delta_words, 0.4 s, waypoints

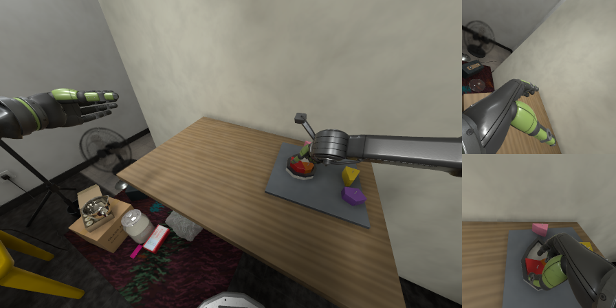R 254 380 438, -27 88 38, 81 0 58, 27, tips 15 18 124, 15 75 125, 6 44 72, -10 40 64, -21 39 58. L -301 129 389, 78 9 62, 62 -23 -75, 96, tips 15 12 123, 21 -106 124, 4 -106 125, -13 -107 122, -28 -104 102. Base. Camera 457, -1 63 77, 100 1 0

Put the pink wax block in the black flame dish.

R right 53 up 23 away 51 tipaway 3 ccw 5 tipleft 2 close 1t500501500i500500500m500500502r500500502l500500501 L right 0 tipaway 0 B500500500
